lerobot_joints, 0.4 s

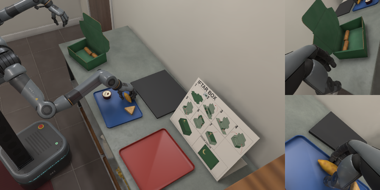R joints -1 44 14 96 35 -67 15, 522 -571 27, -1 -1 -100, 94 -35 0, 37, tips 17 21 124, 26 73 125, 6 74 124, -15 74 121. L joints 40 56 -23 106 82 -77 -16, 597 187 180, 0 -1 -100, -53 85 -1, 36, tips 17 -21 123, 26 -73 125, 6 -73 124, -15 -73 121. Torso joints 633. Base. Camera -158 -1345 1128, 50 47 -73, 69 -73 0
{"right_j1.pos": -0.7, "right_j2.pos": 44.5, "right_j3.pos": 13.9, "right_j4.pos": 95.6, "right_j5.pos": 34.7, "right_j6.pos": -67.4, "right_j7.pos": 15.1, "right_grip.pos": 38, "right_thumb_x.pos": 16.7, "right_thumb_y.pos": 20.5, "right_thumb_z.pos": 123.5, "right_index_x.pos": 25.9, "right_index_y.pos": 73.5, "right_index_z.pos": 124.7, "right_middle_x.pos": 5.6, "right_middle_y.pos": 74.5, "right_middle_z.pos": 124.4, "right_ring_x.pos": -15.0, "right_ring_y.pos": 74.3, "right_ring_z.pos": 120.7, "left_j1.pos": 40.3, "left_j2.pos": 55.5, "left_j3.pos": -23.1, "left_j4.pos": 105.7, "left_j5.pos": 81.8, "left_j6.pos": -77.2, "left_j7.pos": -15.9, "left_grip.pos": 37, "left_thumb_x.pos": 16.6, "left_thumb_y.pos": -20.7, "left_thumb_z.pos": 123.4, "left_index_x.pos": 25.9, "left_index_y.pos": -73.0, "left_index_z.pos": 124.8, "left_middle_x.pos": 5.6, "left_middle_y.pos": -72.9, "left_middle_z.pos": 124.4, "left_ring_x.pos": -14.9, "left_ring_y.pos": -72.7, "left_ring_z.pos": 120.6, "t1.pos": 633.5, "forward.pos": 0.0, "left.pos": 0.0, "turn_left.pos": 0.0}

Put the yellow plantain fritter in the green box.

{"right_j1.pos": -1.0, "right_j2.pos": 44.3, "right_j3.pos": 13.9, "right_j4.pos": 95.8, "right_j5.pos": 34.6, "right_j6.pos": -67.3, "right_j7.pos": 15.1, "right_grip.pos": 35, "right_thumb_x.pos": 16.6, "right_thumb_y.pos": 23.0, "right_thumb_z.pos": 123.6, "right_index_x.pos": 25.9, "right_index_y.pos": 70.5, "right_index_z.pos": 124.8, "right_middle_x.pos": 5.6, "right_middle_y.pos": 71.3, "right_middle_z.pos": 124.4, "right_ring_x.pos": -15.0, "right_ring_y.pos": 72.3, "right_ring_z.pos": 120.7, "left_j1.pos": 40.3, "left_j2.pos": 55.5, "left_j3.pos": -23.1, "left_j4.pos": 105.7, "left_j5.pos": 81.8, "left_j6.pos": -77.2, "left_j7.pos": -15.8, "left_grip.pos": 37, "left_thumb_x.pos": 16.7, "left_thumb_y.pos": -21.0, "left_thumb_z.pos": 123.3, "left_index_x.pos": 25.6, "left_index_y.pos": -73.1, "left_index_z.pos": 124.7, "left_middle_x.pos": 5.6, "left_middle_y.pos": -72.3, "left_middle_z.pos": 124.4, "left_ring_x.pos": -15.1, "left_ring_y.pos": -72.8, "left_ring_z.pos": 120.6, "t1.pos": 633.5, "forward.pos": 0.0, "left.pos": 0.0, "turn_left.pos": 0.0}
